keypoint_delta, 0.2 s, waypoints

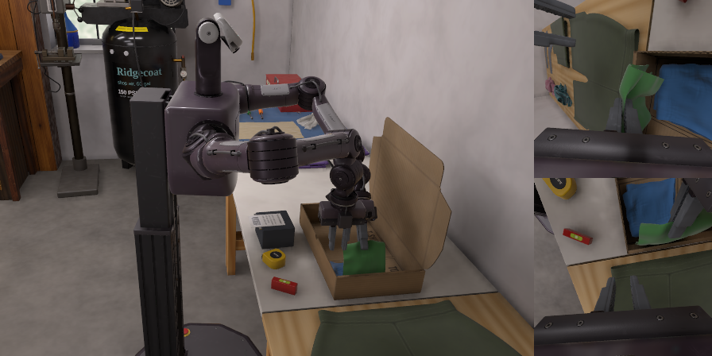R 215 700 1063, 0 100 0, 100 0 9, 22. L 303 754 1142, 5 71 -71, -11 71 70, 4. Base. Camera 902, 2 43 90, 100 -4 0

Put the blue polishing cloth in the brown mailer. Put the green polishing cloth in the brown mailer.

R500500500 L499514504501495495500501501 B500500500
